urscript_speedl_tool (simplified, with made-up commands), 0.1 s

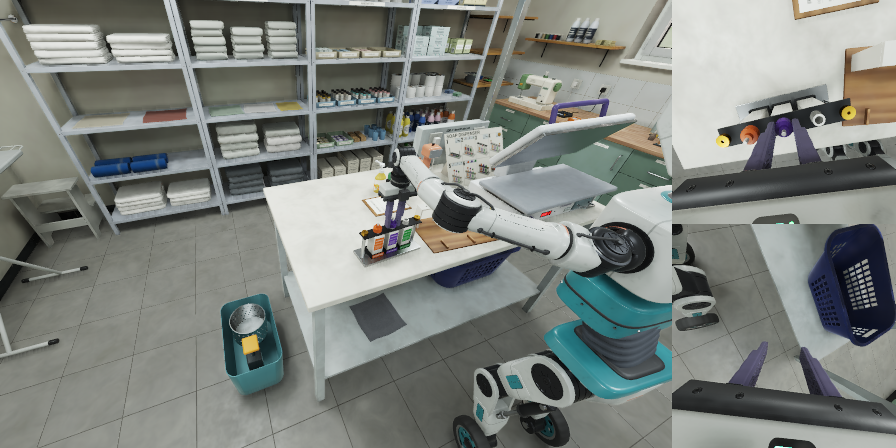R 1112 882 800, -16 93 33, 18 -31 94, 60. L 225 620 820, 0 100 0, 94 0 35, 31. Base. Camera 1610, 2 61 79, 100 -3 0

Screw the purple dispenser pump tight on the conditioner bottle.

right: speedl(in_tool([0.000, 0.000, 0.000, 0.00, 0.00, 0.00]), a=5)
right: rq_move(136)
left: speedl(in_tool([-0.001, -0.001, -0.004, 0.00, 0.01, 1.98]), a=5)
left: rq_move(197)
set_base([0.000, 0.000, 0.00])
